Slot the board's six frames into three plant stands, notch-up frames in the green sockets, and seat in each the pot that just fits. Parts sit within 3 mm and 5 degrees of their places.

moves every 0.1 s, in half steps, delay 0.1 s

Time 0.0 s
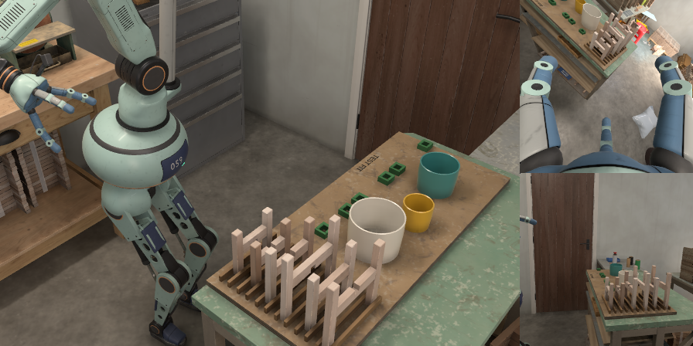C537 R390684545583549474468504405142t500418647i571541647m429541647e396615614

hold
Rt500498499i502501499m498501499
Rt500490495i509505495m491505495
Rt500481488i518510489m483510489
Rt500477483i521512484m479512484
Rt500481485i517510486m483510486
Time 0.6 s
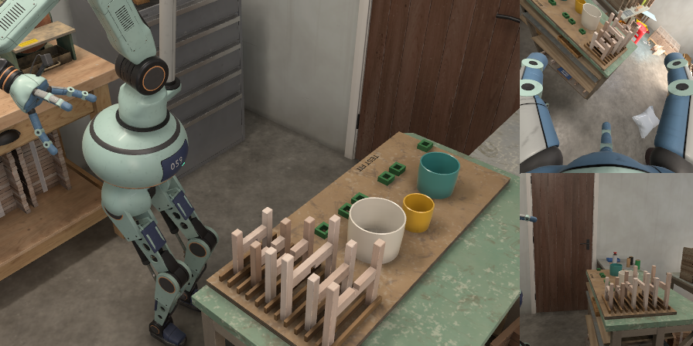C537 R390684545583549474468504405142t500400636i586549638m415549638e396615614

Rt500491491
hold
hold
Rt500501501i499500500m501500500
R501500499t500513511i488493508m511494508
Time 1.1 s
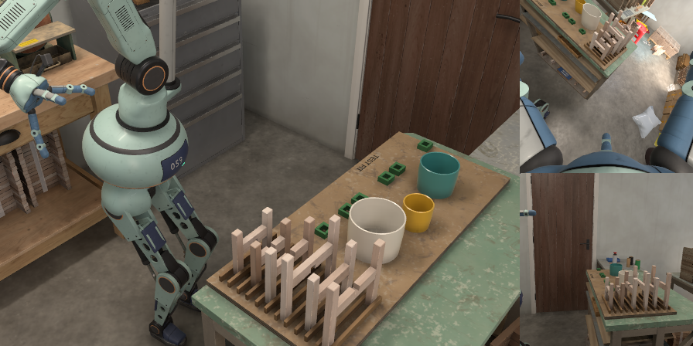C537 R390684545583549474468504405142t500392628i594555630m406554630e396615614

R503500497m512493509
Rt500513510i489494508m511493508
Rt500512508i491495507m509495506
Rt500511507i490494508m511493508
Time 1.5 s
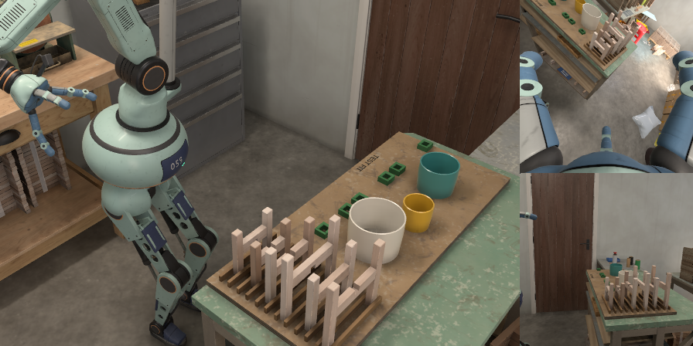C537 R390684545583549474468504405142t500408640i582548638m418547639e396615614

Rt500510506i490494507m509495507
Rt500508504i490494506m509495506
Rt500507502i490494503m509495503 B504498497
Rt500506501i491495502m510494502 B514494490
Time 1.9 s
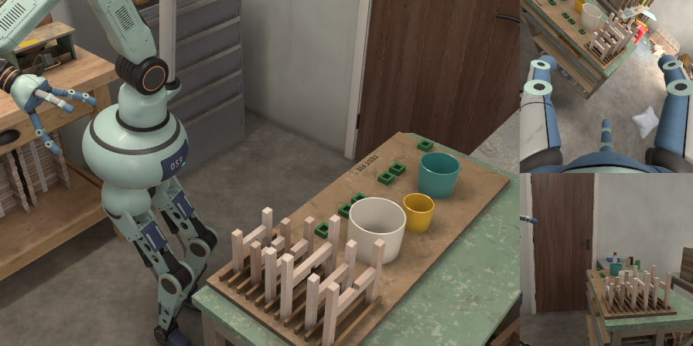C537 R390684545583548473468504405142t500420647i570540646m429541646e396615614

Rt500505500i489493501m512493501 B526488482
Rt500505500i490494500m510494500 B538483474
Rt500509500i490494500m509495500 B546479467
Rt500509500i491495500m509495500 B552476463
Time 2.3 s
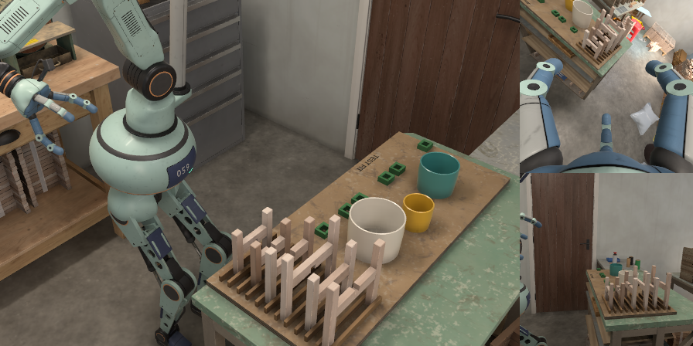C537 R393684534581548467461504408120t500428647i557533647m443533647e405615602

Rt500508500i490495500m510494500 B555474461
Rt500507500i490494500m510494500 B555474461
Rt500508500i490494500m510494500 B552476462
R497500500t500508500i490494500m510494500 B547478466
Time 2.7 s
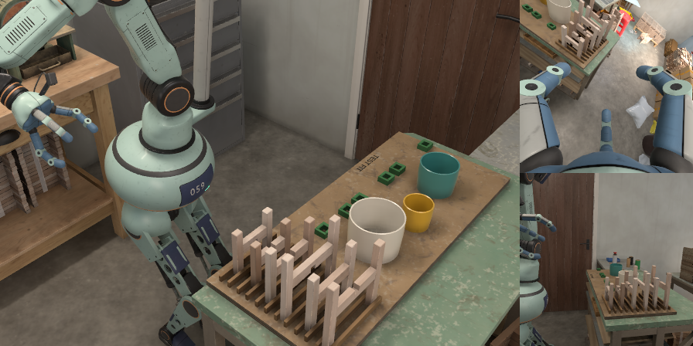C537 R397684516577549458450504413096t500438647i546526647m454526647e416615583

Rt500509500i490494500m510494500 B538482473
Rt500509500i490494500m510494500 B527488481
Rt500509500i489494500m511494500 B515494489
Rt500509500i489494500m511494500
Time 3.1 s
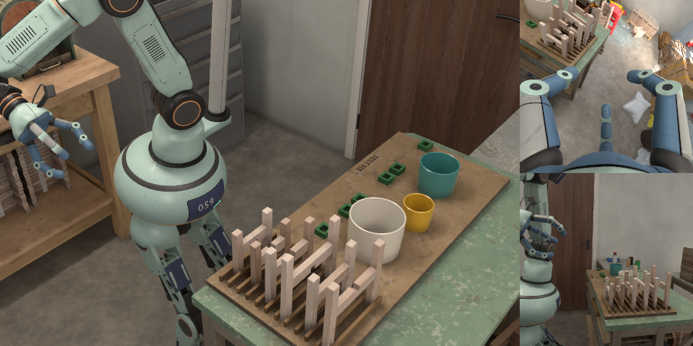C537 R397684506574549453445504417070t500449647i534519647m466519647e421615572

Rt500511500i490494500m511494500
Rt500512500i495497500m505497500
Rt500513500i496498500m504498500
Rt500513500
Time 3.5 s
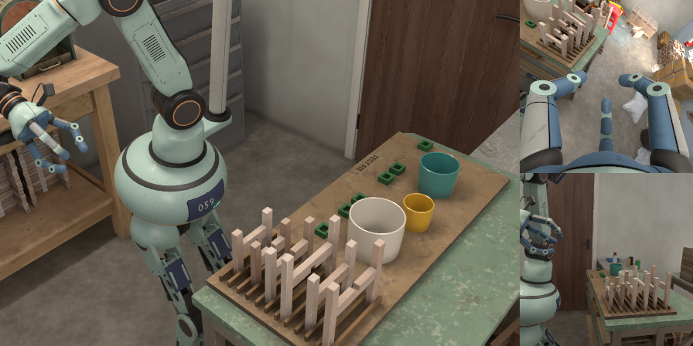C537 R397684507574549453445504417045t500466647i525514647m476514647e421615573

Rt500505498i492495497m508495497
Rt500504500i499499500m501499500
Rt500503500
Ri503502501m497502501
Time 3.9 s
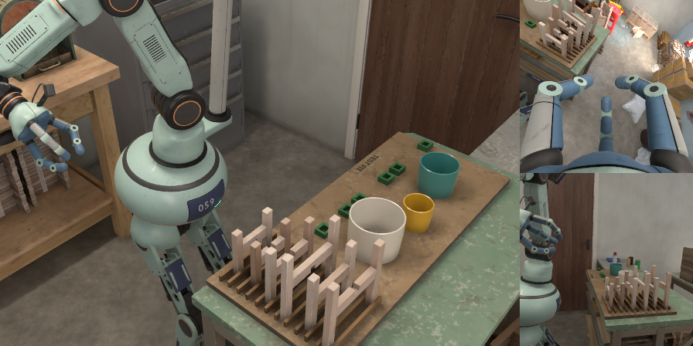C537 R397684507574549453445504417037t500472647i522513647m478513647e421615573

hold
R507498499
R520492496500498500500
R545492490500494503500
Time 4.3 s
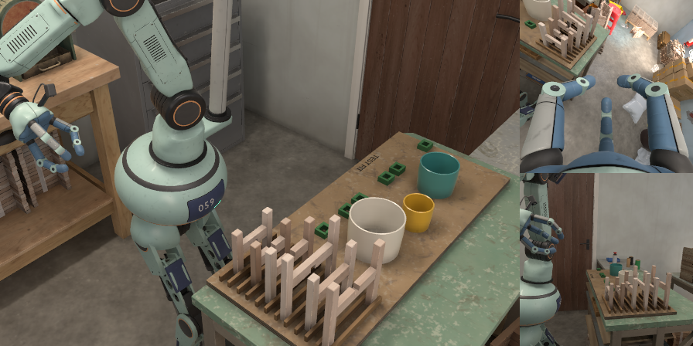C537 R399683507574549454445504416038t500473647i523513647m477514647e422615573

R578504482498488507500
R601518478498482510500
R609524476498478513500
R611524474496472514500
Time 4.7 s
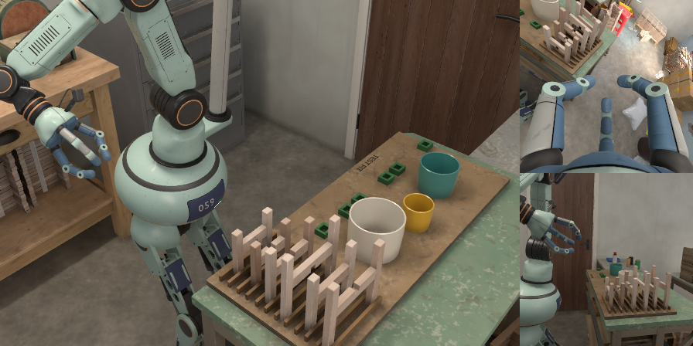C537 R419686502576553462456499410038t500473647i523514647m477514647e433613574

R612526473498468515500
R614526472496468517500
R615526473496468517500
R615526473496468517500
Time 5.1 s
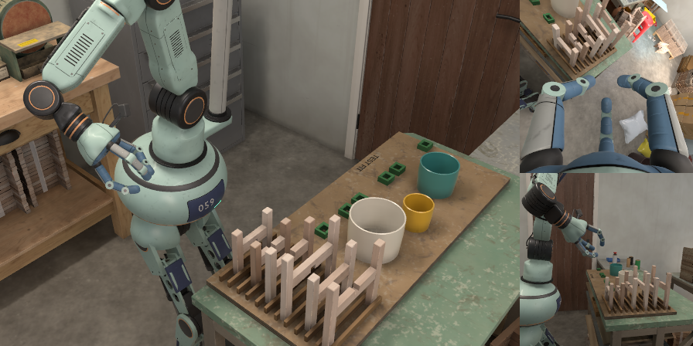C537 R444692497576562479479493402038t500473647i523514647m477514647e441612573

R615524473496466517500
R615524473496466517500
R615526473496468517500
R614526472496468517500
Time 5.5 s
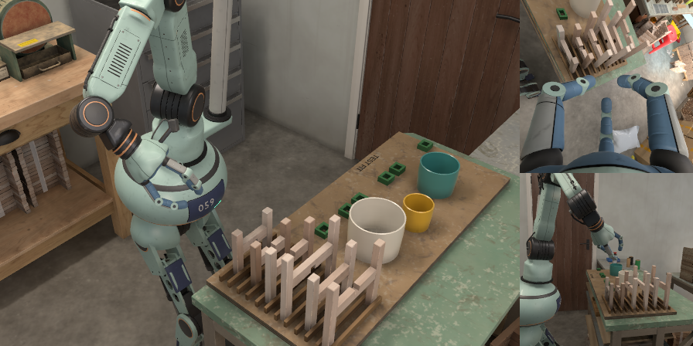C537 R469698492570571496506489401038t500473647i523514647m477514647e447613569

R614526472496468517500
R614526472496468517500
R614526472496468517500
R615524470496468517500
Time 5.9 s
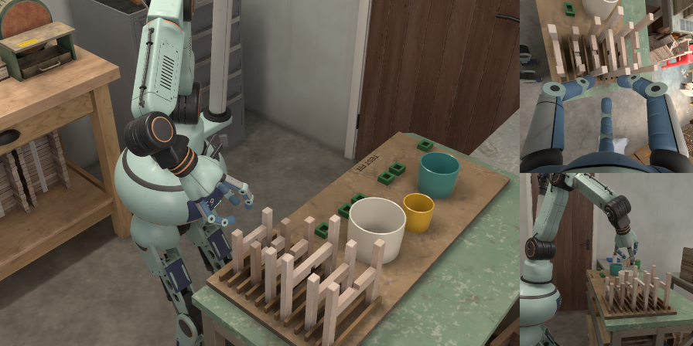C537 R494704487559580511531490406038t500473647i523514647m477514647e454618560

R617526472496468517500
R617526472496468517500
R617526472496470514500
R615526473496470514500
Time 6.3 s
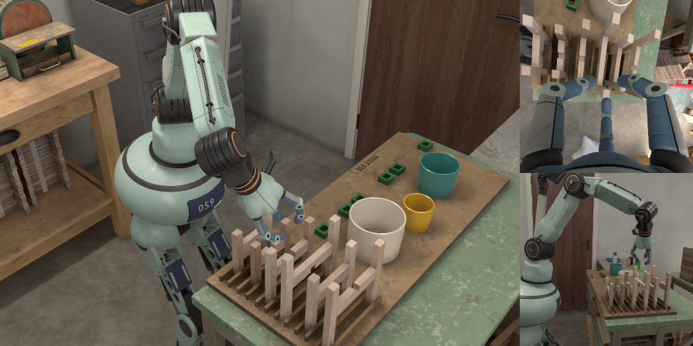C537 R520710481544587522555493417038t500473647i523514647m477514647e466628546

R615526473496470514500
R618526473496472514500
R614528474496476511500
R598528478497482508500
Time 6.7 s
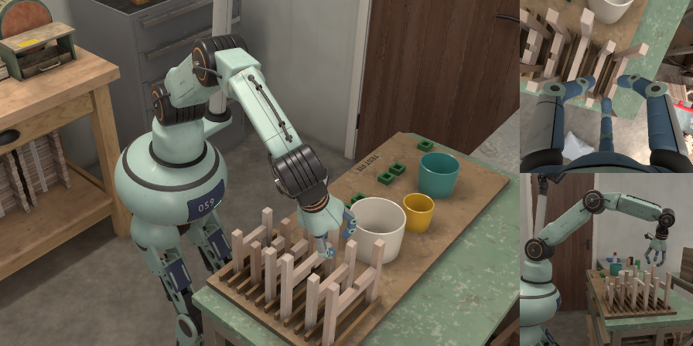C537 R545716476529592528572499431038t500473647i523514647m477514647e483647534

R572532482498490504500
R543532488499496501500
R519534494
R504528499
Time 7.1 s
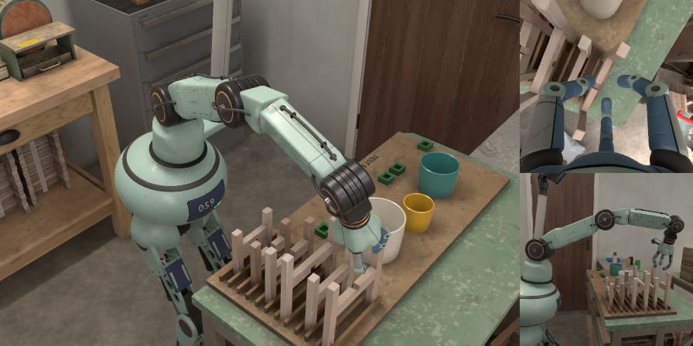C537 R555724474524593528575500434038t500473647i523514647m477514647e491662528

R500520500
R500510500
hold
hold
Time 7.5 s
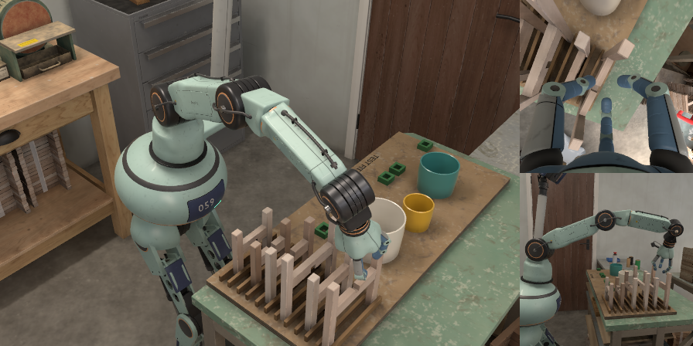C537 R555726474525593528575500434038t500473647i523514647m477514647e491662528

R503516497
R506534498499500499500
R506552500
R501562501
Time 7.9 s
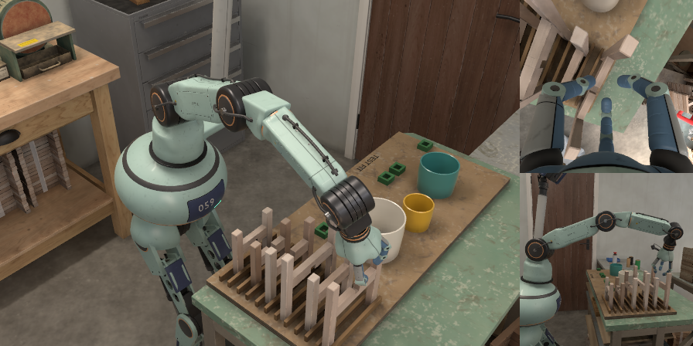C537 R556733474525593528575499434038t500473647i523514647m477514647e492664528

R500564500
R499556499t500504500i496498500m503498500
R500542500t500505498i494496498m506496498
R500528500t500503500i497498500m503498500
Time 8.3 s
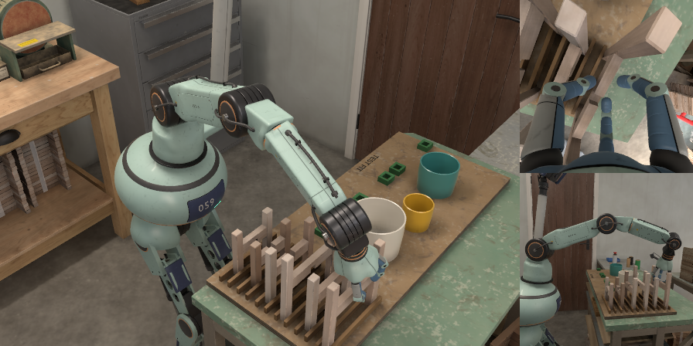C537 R556745474526593528575499434032t500476646i521512646m479512646e493667527

R500514500t500506498i494496497m507496497
Rt500499501i501501501m499501501
Rt500499501i501501501m499501501
Ri493496502m506496502
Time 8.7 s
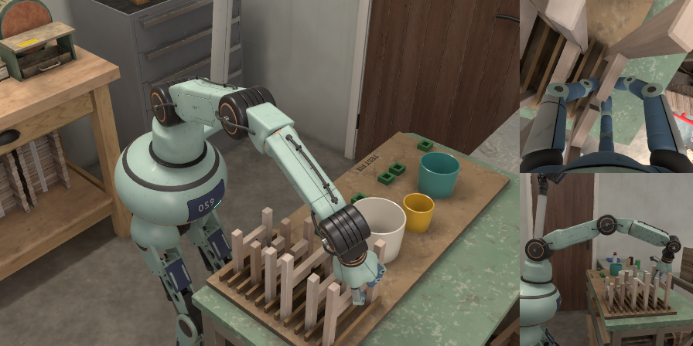C537 R556747474526593528575499434028t500478646i519511646m481511646e493668527

Rt500507497i492495496m508495496
Rt500517493i481489489m519489489
Rt500501499i498499499m502499499
Rt500508497i494494498m506494498
